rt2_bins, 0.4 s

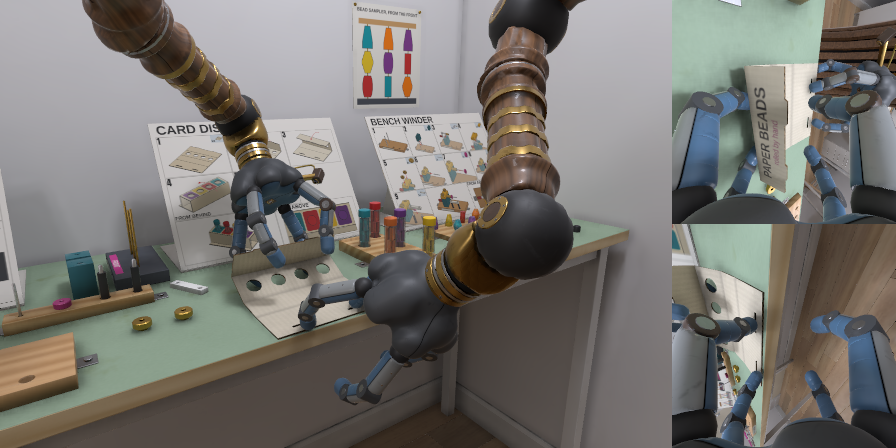R 404 66 -17, 73 18 -66, -62 59 -52, 107, tips 0 -63 179, 63 0 179, 0 63 179, -64 0 179. L 560 74 52, -62 -3 -79, -54 -71 45, 102, tips 0 60 179, 64 -1 179, 2 -62 179, -60 0 179. Base. Camera -33 361 283, 82 -51 -25, -53 -85 -2

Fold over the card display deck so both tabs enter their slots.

0 128 128 128 128 128 128 135 128 128 128 128 128 128 128 128 128 129 128 128 111 132 146 96 146 126 125 128 128 128 126 129 128 126 131 127 128 128 128 128 128 128
